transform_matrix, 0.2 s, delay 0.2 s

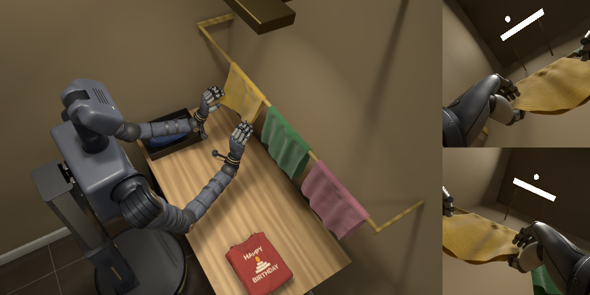R 624 -78 1195, 88 18 44, -45 1 89, 29, tips 15 25 124, 21 68 125, 4 69 125, -12 68 122, -28 71 109. L 648 117 1195, 86 -28 43, 43 -7 -90, 29, tips 16 -24 124, 21 -68 125, 4 -69 125, -12 -68 122, -28 -70 110. Base. Camera -33 -696 2248, 38 45 -81, 80 -60 4
right matrix: -0.158 -0.449 0.879 0.624 0.983 0.012 0.183 -0.078 -0.093 0.893 0.440 1.195; gripper: 0.029; thumb: 0.015 0.025 0.124; index: 0.021 0.068 0.125; middle: 0.004 0.069 0.125; ring: -0.012 0.068 0.122; little: -0.028 0.071 0.109
left matrix: -0.279 0.426 0.861 0.648 -0.958 -0.066 -0.278 0.117 -0.062 -0.903 0.426 1.195; gripper: 0.029; thumb: 0.016 -0.024 0.124; index: 0.021 -0.068 0.125; middle: 0.004 -0.069 0.125; ring: -0.012 -0.068 0.122; little: -0.028 -0.070 0.110
base: 0.000 0.000 0.000

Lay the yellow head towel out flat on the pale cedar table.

right matrix: -0.158 -0.452 0.878 0.621 0.983 0.017 0.185 -0.077 -0.098 0.892 0.442 1.189; gripper: 0.018; thumb: 0.015 0.029 0.124; index: 0.021 0.061 0.126; middle: 0.004 0.061 0.125; ring: -0.012 0.061 0.122; little: -0.028 0.064 0.109
left matrix: -0.279 0.426 0.861 0.647 -0.958 -0.066 -0.278 0.117 -0.062 -0.903 0.426 1.189; gripper: 0.017; thumb: 0.015 -0.030 0.124; index: 0.021 -0.061 0.126; middle: 0.004 -0.061 0.125; ring: -0.012 -0.061 0.122; little: -0.027 -0.063 0.110
